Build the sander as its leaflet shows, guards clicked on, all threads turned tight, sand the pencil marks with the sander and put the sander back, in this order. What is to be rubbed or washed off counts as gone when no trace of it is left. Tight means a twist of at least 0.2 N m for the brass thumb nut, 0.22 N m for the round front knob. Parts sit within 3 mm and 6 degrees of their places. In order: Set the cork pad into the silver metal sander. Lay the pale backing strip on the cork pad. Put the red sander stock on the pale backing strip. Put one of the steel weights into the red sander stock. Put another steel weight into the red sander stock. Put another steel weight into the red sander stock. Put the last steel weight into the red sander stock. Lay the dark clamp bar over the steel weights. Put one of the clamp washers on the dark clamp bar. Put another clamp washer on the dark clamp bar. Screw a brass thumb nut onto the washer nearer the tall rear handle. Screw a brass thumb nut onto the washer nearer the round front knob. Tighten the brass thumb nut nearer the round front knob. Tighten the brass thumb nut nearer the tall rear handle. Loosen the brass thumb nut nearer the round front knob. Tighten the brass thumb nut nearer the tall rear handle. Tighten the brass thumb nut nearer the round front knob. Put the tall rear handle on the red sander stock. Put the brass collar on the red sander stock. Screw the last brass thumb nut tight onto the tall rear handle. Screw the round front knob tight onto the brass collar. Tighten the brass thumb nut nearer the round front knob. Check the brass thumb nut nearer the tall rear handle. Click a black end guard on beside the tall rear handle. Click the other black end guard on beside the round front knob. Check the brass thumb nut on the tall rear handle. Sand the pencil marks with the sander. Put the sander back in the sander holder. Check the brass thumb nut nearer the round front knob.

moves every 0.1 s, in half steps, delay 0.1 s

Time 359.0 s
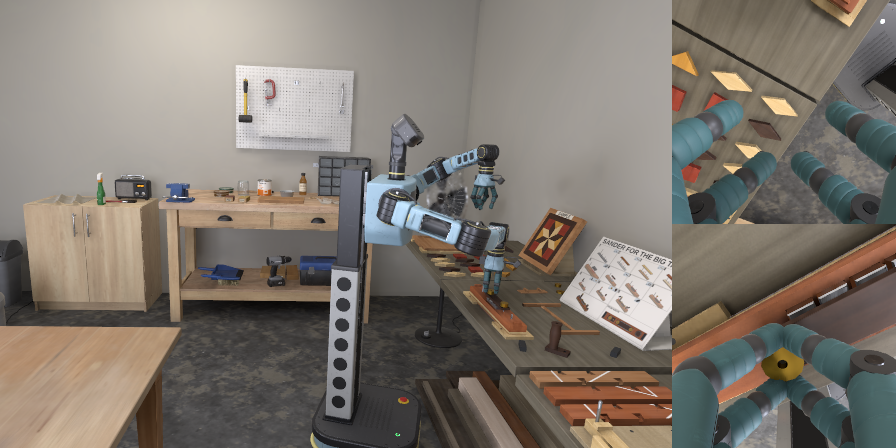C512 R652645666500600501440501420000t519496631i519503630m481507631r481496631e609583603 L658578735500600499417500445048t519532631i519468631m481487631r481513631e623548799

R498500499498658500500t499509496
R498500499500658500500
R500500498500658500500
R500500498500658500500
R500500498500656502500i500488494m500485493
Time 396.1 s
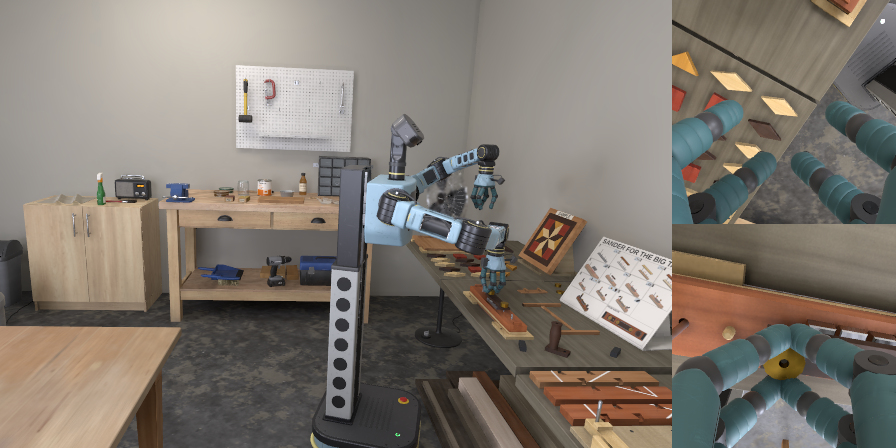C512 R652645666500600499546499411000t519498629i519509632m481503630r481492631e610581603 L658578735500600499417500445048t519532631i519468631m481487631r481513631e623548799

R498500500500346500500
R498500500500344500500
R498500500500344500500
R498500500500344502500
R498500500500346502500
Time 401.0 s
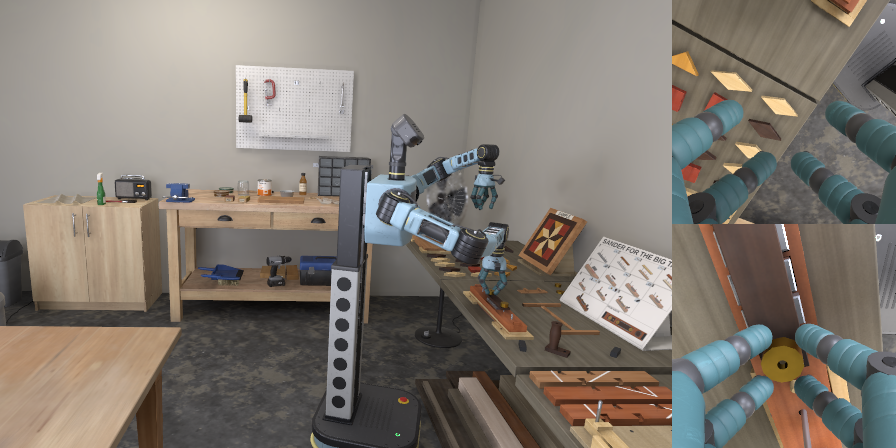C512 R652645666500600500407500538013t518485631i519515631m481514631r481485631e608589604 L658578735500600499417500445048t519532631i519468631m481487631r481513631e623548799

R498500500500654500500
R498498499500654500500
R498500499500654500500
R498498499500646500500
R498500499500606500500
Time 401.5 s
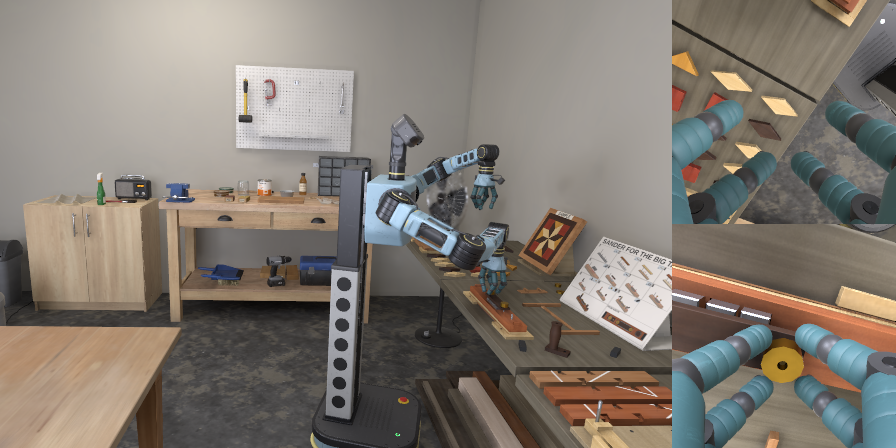C512 R652645666500600500487500599013t518485631i519515631m481514631r481485631e607594605 L658578735500600499417500445048t519532631i519468631m481487631r481512631e623548799

R498500499500562500500
hold
hold
hold
hold
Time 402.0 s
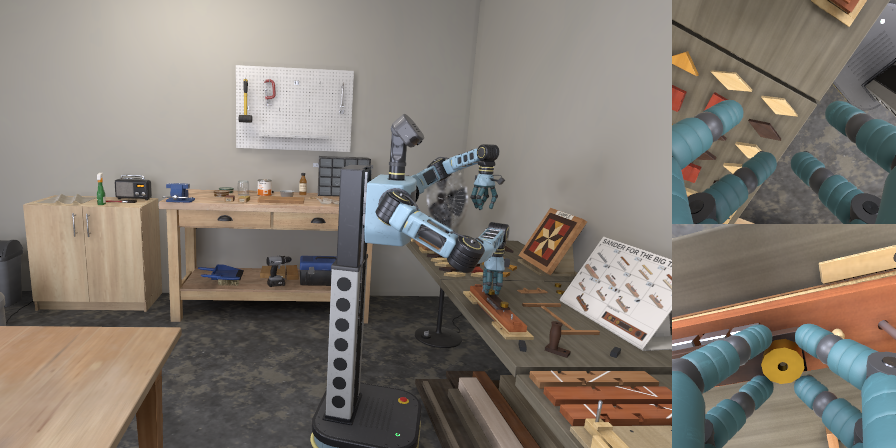C512 R652645666500600500514500599013t518485631i519515631m481514631r481485631e606595605 L658578735500600499417500445048t519532631i519468631m481487631r481512631e623548799

R498498499500486498500t500505500i500495500m500495500r500505500
R498498499500466498500
R498498499500428500500t500505500i500495500m500495500r500505500
R498498500500392500500t500505500i500494500m500495500r500505500
R498498500500366500500t500505500i500495500m500495500r500501500
R498498499500352500500t500505500i500495500m500495500
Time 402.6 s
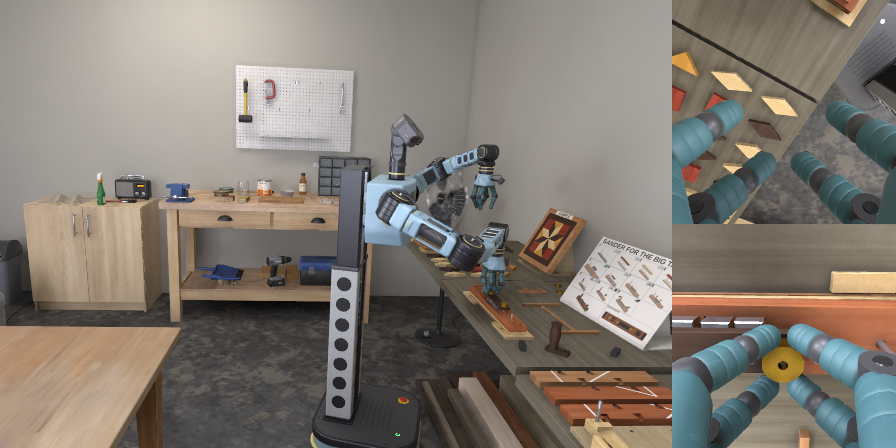C512 R652645666500600500474500597000t518492631i519508631m481509631r481490631e607593605 L658578735500600499417500445048t519532631i519468631m481487631r481512631e623548799

R498498499500348500500t500503499i500495498m500496498r500505498
R498498499500346500500t500505497i500490495m500492496r500511496
R500498498500346500500t500507495i500485492m500489494r500516493
R500496498500346500500t500507496
R500496498500346500500
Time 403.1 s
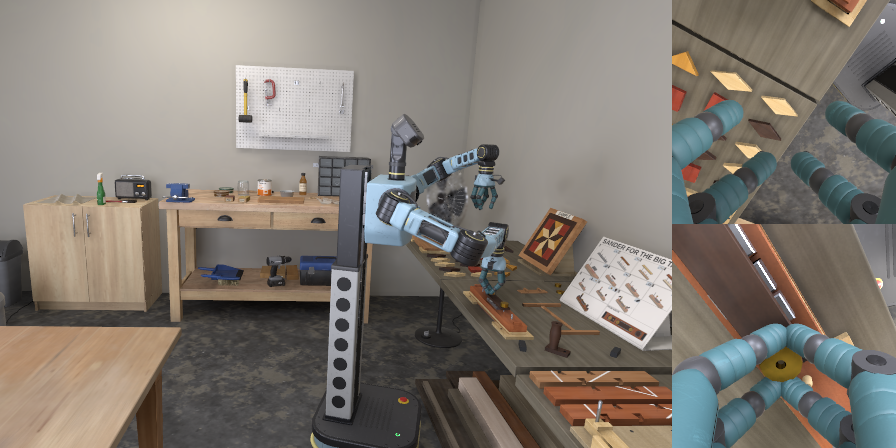C512 R652645666500600500404500527000t519496630i519507631m481504630r481493631e608588604 L658578735500600499417500445048t519532631i519468631m481487631r481513631e623548799

R500496500500346500500r500513494
R500498500500346500500
R498498500500346500500
R498498500500346500500
R498498500500346500500
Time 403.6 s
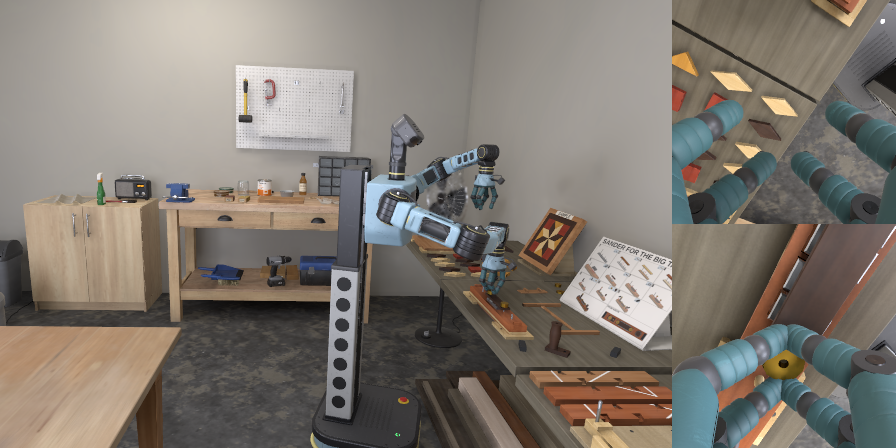C512 R652645666500600500429500430000t519497629i519506631m481503629r481494630e609584603 L658578735500600499416500445048t519532631i519468631m481487631r481512631e623548799

R498498500500346500500i500487494
R498498500502346500500
R498500499502344500500
R498500499500346500500
R498500499500346500500
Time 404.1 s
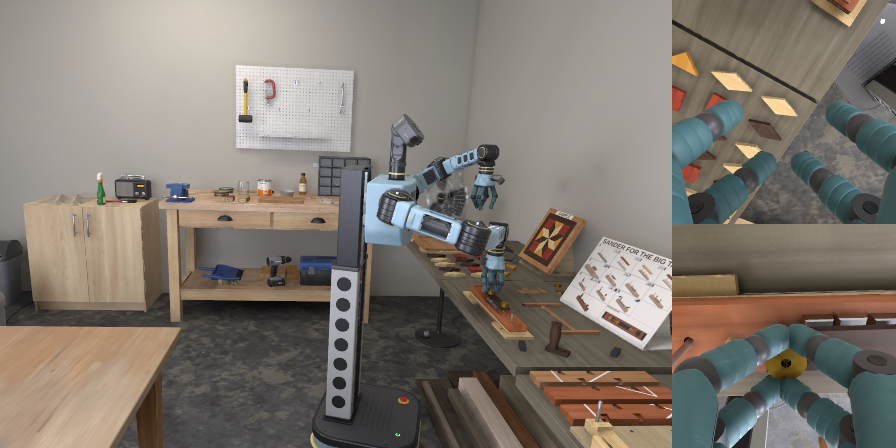C512 R652645666500600500526500404000t519497629i519508632m481503629r481492631e610581603 L658578735500600499417500445048t519532631i519468631m481487631r481512631e623548799

R500500498500346500500
R500500498500346500500
R500500498500346500500
R500500498500346500500
R500500500500346500500
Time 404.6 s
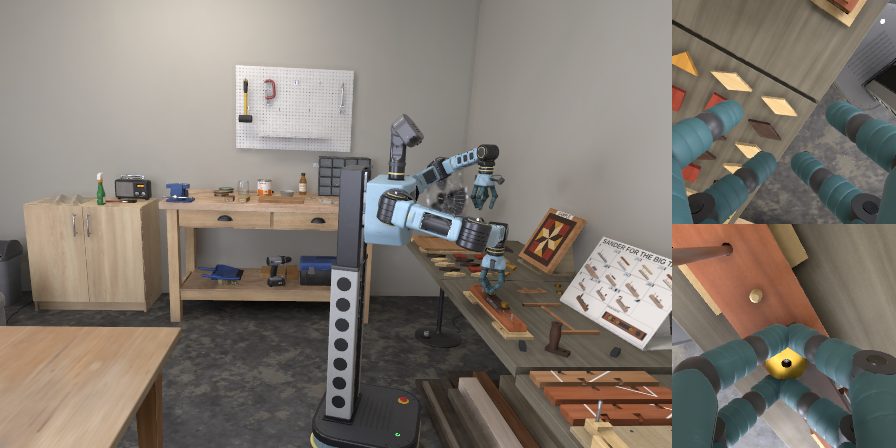C512 R652645666500600500597500475000t519497629i519508632m481503629r481492631e610579603 L657578735500600499417500445048t519532631i519468631m481487631r481512631e623548799

R500500500500344500500
R500500500500352500500
R500500500500392500500
R499500502500438500500
R499500502
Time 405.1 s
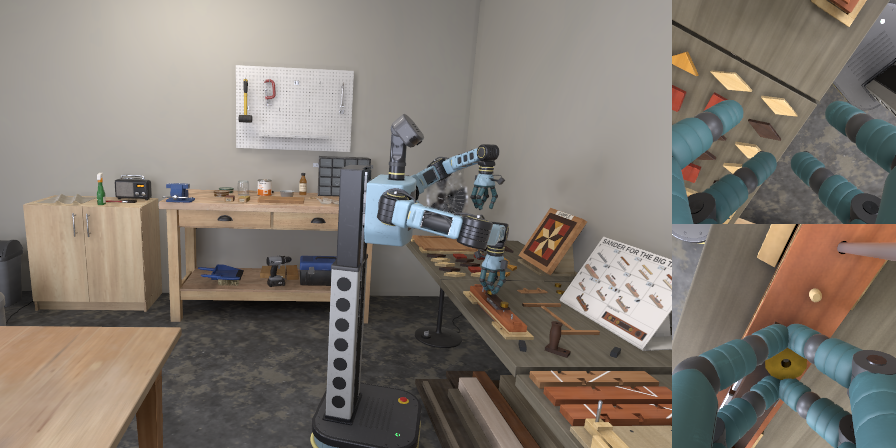C512 R652645666500600500577500563000t519496629i519507631m481503629r481492631e611577603 L658578735500600499416500445048t519532631i519468631m481487631r481513631e623548799

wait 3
R498498500
hold
hold
R498500500
R498498500500500500500
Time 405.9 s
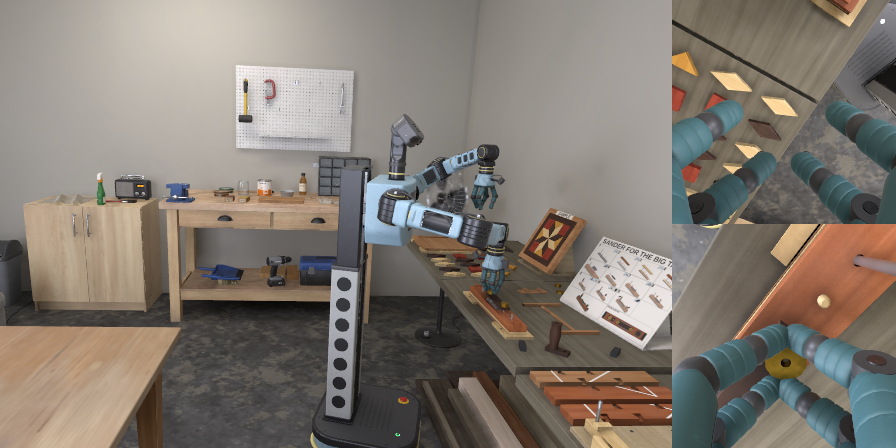C512 R652644666500600500573500569000t519496629i519507631m481503629r481492631e611577603 L658578735500600499417500445048t519532631i519468631m481487631r481512631e623548799

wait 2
Ri500486493m500492496
Rt499504498i500487494m500493496r500512494
Rt499499499i500493496m500499498r500506496
Rt499491501i500504499m500509501r500496499
Rt500487501i500510500m500515502r500490500
Ri500511500
Rt500493501i500509501m500512502
Ri500504500m500504500
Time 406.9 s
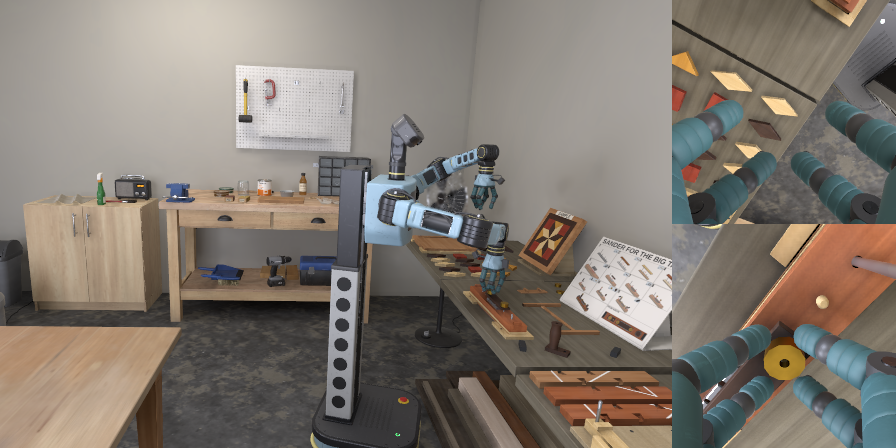C512 R652644666500600500573500569017t519483631i519516631m481517631r481483631e611577603 L658578735500600499417500445048t519532631i519468631m481487631r481512631e623548799

R497500497t500500501i500501500m500501500r500499500
Rm500499500
Rt500501500i500499500m500499500r500501500
Rm500499500
Rm500499500
Rt500499500i500501500m500501500r500499500
R498486500t500492500i500508500m500508500r500492500
R498466500t500492500
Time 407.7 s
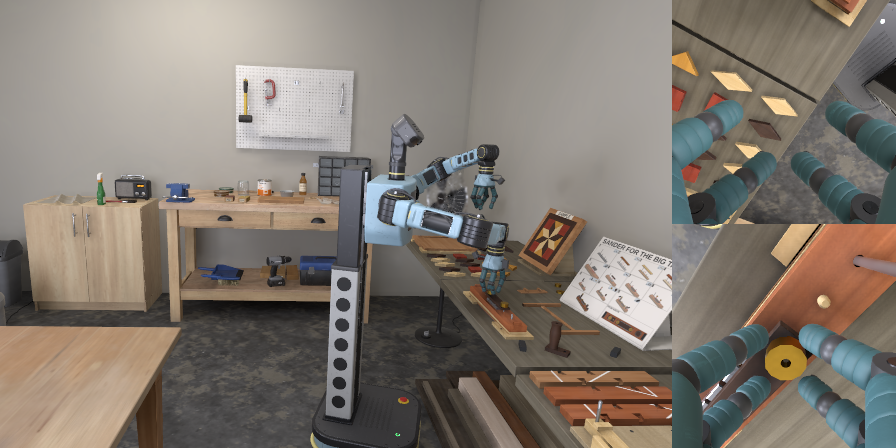C512 R652645666500600500573500569018t519483631i519517631m481517631r481483631e611577603 L658578735500600499417500445048t519532631i519468631m481487631r481513631e623548799

R498456492500510500500
R499458478500526500500
R498472459500546500500
R499484445500562500500
R498492435500574500500
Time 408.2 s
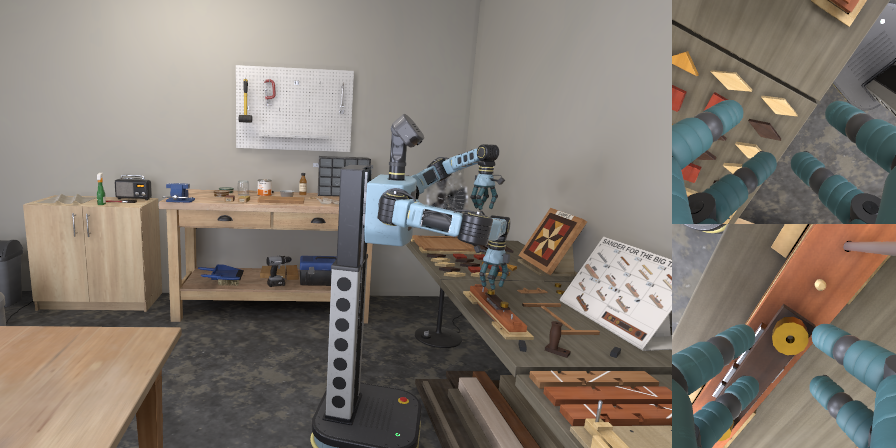C512 R652638662500600500582500557033t519475631i519525631m481525631r481475631e609574599 L658578735500600499417500445048t519532631i519468631m481487631r481513631e623548799

R497496429500580500500
R496500427500582500500
R496500425500582500500
R496500427500582500500
R496500427500582500500
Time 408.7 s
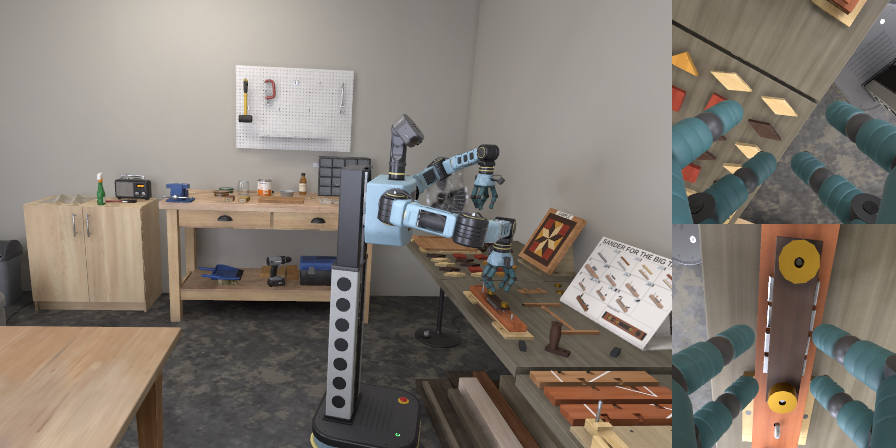C512 R652637649500600500600500506033t519475631i519525631m481525631r481475631e602574590 L658578735500600499417500445048t519532631i519468631m481487631r481512631e623548799

R497500429500580500500
R497498431500576500500
R498498441500564500500
R497498455500550500500
R497500470500534500500
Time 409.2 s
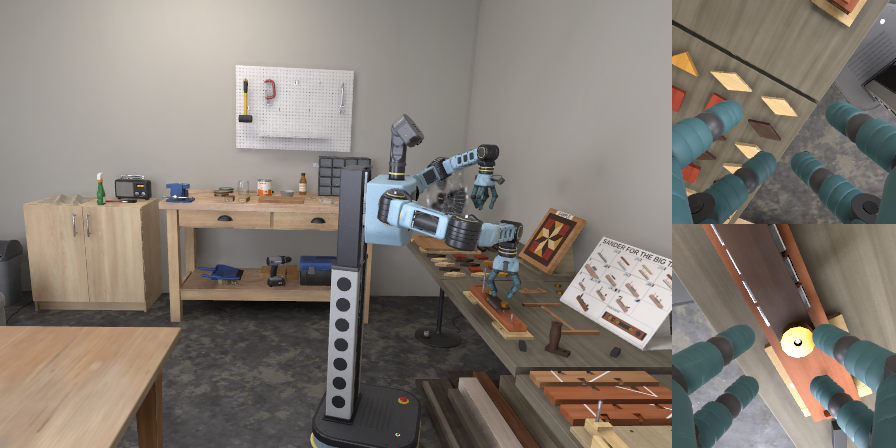C512 R652637635500600500590500456033t519475631i519525631m481525631r481475631e595574583 L658578735500600499417500445048t519532631i519468631m481487631r481513631e623548799

hold
hold
hold
hold
R498518499
